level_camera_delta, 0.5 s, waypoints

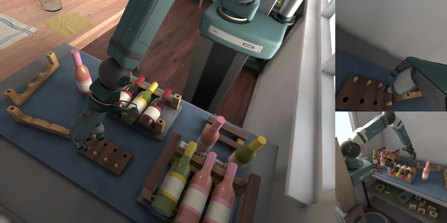R -152 533 244, 5 100 -5, -77 1 -64, 7, tips 15 32 124, 16 62 125, 6 44 75. Base. Camera 1427, 11 81 58, 99 -13 0

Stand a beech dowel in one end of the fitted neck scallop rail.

R500545494503488508501t500500500i500500500m500500500 B500500500
